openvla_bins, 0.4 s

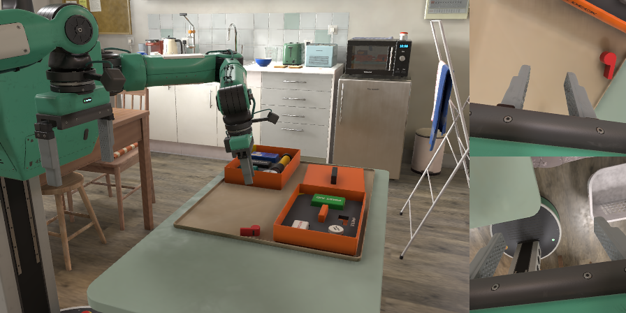R -244 14 664, 0 95 31, -38 29 -88, 110. L 39 52 1106, 20 94 29, -12 32 -94, 43. Base. Camera 510, 0 -95 -31

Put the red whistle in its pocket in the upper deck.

128 128 128 128 128 128 255 133 164 68 130 105 150 100 128 128 128
